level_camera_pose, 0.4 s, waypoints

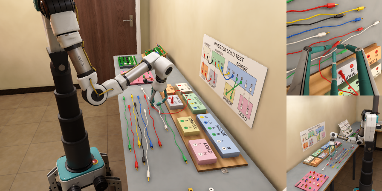R 57 660 1130, -14 93 34, 63 -19 76, 20, tips 0 -17 199, 14 8 199, -15 8 199. Base. Camera 703, -1 47 88, 100 2 0
R514665533486593534563481576020t500500500i500500500m500500500 B500500500

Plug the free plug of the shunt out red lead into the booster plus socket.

R513669537484593533557481580021
